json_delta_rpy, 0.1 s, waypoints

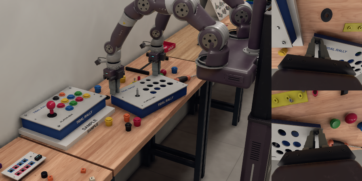R 435 -62 71, 0 0 -100, 4 -100 0, 17. L 510 224 72, -1 0 -100, -20 -98 0, 17. Base. Camera -394 1608 893, 44 -78 -44, -87 -49 -1

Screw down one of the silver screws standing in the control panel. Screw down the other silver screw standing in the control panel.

{"right": {"position": {"x": 0.0, "y": -0.5, "z": 0.3}, "rotation": {"roll": 0.0, "pitch": 0.1, "yaw": -2.0}, "grip": 0.00}, "left": {"position": {"x": -0.3, "y": 0.2, "z": -0.5}, "rotation": {"roll": -0.1, "pitch": -0.4, "yaw": -2.0}, "grip": 0.00}}
